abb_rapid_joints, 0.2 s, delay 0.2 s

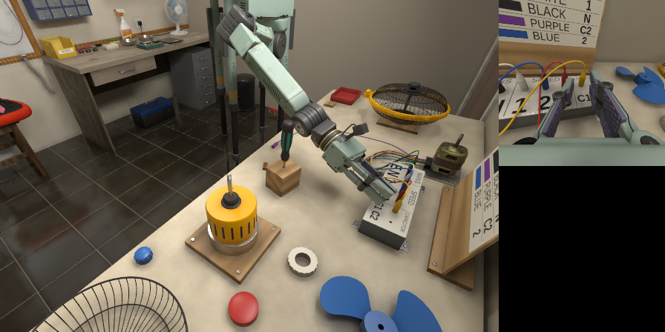R joints 48 111 -127 85 -37 -15 -31, 1007 -95 80, 92 24 -31, 30 -94 16, 27. Torso joints 605. Base. Camera 1274 -515 463, -74 29 -61, 37 93 -1
MoveAbsJ [48.0,111.1,-127.3,84.5,-36.6,-14.8,-31.5], vmax, fine, tool0;
g_MoveTo 27.1;
Set_torso [605.0];
Set_base [0.0,0.0,0.0];

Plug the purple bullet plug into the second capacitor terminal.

MoveAbsJ [66.0,107.0,-112.6,95.9,-57.6,3.5,-44.3], vmax, fine, tool0;
g_MoveTo 27.8;
Set_base [0.0,-0.1,0.0];
